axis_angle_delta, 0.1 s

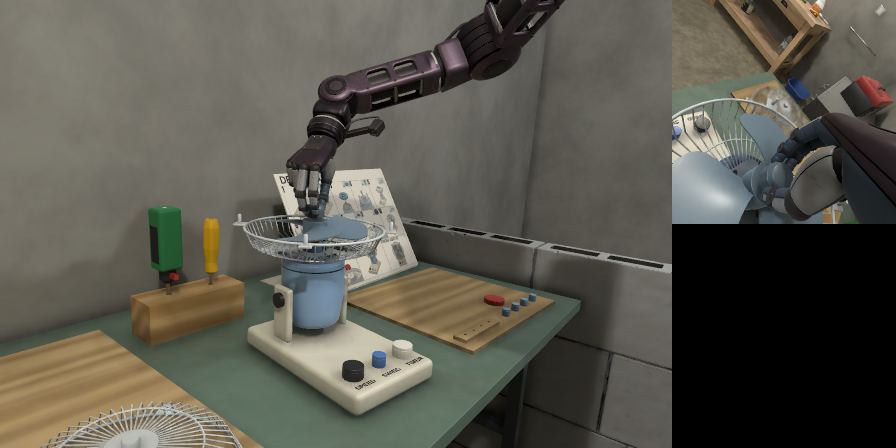R 441 -190 244, -1 0 -100, -3 100 0, 20, tips 13 23 104, 20 55 105, 5 56 105, -9 36 47, -18 35 43. Base. Camera 92 446 363, 43 -88 -20, -89 -45 4

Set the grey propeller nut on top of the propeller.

position: 0.0 0.0 -0.2; rotation: -0.02 -0.01 -1.00 27.9; gripper: 0.5; thumb: 0.2 2.4 -0.9; index: -0.2 -1.1 -0.3; middle: -0.1 -1.3 -0.5; ring: 0.0 0.0 0.0; little: 0.0 0.0 0.0
base: 0.0 0.0 0.0
